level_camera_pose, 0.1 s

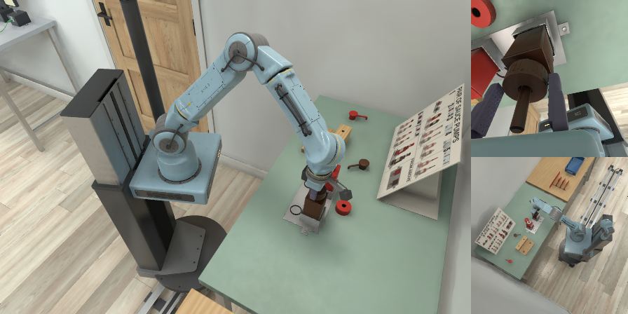R 201 768 580, 0 100 0, -58 0 -82, 60. Base. Camera 925, -3 72 70, 100 4 0
R550692395500600500442500418060 B500500500

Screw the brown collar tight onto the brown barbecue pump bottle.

R553692394500600500483500401060
